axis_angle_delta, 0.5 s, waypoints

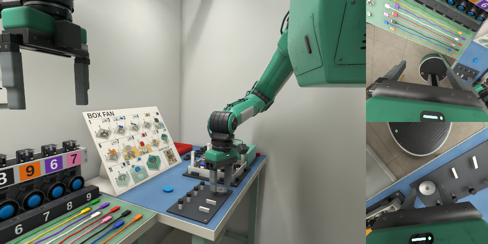R 316 -203 33, 0 0 -100, 53 85 0, 58. L 529 229 322, 0 0 -100, 0 -100 0, 110. Base. Camera 228 511 336, 29 -95 -13, -96 -30 1

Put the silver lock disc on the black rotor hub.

right position: 0.0 0.0 -0.6; rotation: 0.42 0.10 0.90 0.3; gripper: 1.8
left position: 0.0 0.0 0.0
base: 0.0 0.0 0.0
